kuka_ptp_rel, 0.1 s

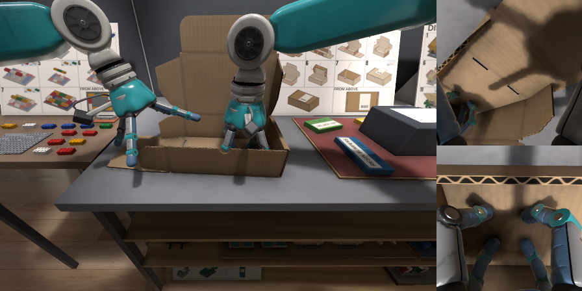R joints 79 25 -85 82 83 -75 31, 457 -55 13, 0 -1 -100, 74 67 -1, 47, tips 0 -33 121, 26 0 121, 0 27 121, -26 0 121. L joints 54 41 -52 95 78 -79 -38, 468 135 42, -1 -34 -94, 5 94 -34, 126, tips 0 104 101, 104 0 101, 0 -103 101, -104 0 101. Torso joints 431. Base. Head 0 36. Camera 162 0 240, 81 0 -58, 0 -100 0

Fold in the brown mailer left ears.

R: GRIP(53.2)
L: PTP_REL {A1 -0.09, A2 0.13, A3 0.32, A4 -0.15, A5 0.54, A6 0.07, A7 -0.38}
L: SET_thumb({thumb_x 0.0, thumb_y -2.1, thumb_z 2.0})
L: SET_index({index_x -3.2, index_y 0.0, index_z 4.2})
L: SET_middle({middle_x 0.0, middle_y 3.0, middle_z 3.9})
L: SET_ring({ring_x 3.7, ring_y 0.0, ring_z 3.5})
